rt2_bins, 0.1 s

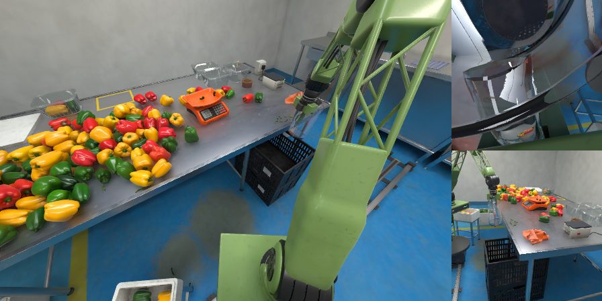R 757 -186 913, 0 9 -100, -87 -50 -4, 21. Base. Camera 20 198 1449, 68 3 -73, 4 -100 0

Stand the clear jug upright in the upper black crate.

0 129 121 111 122 126 132 252 128 128 128
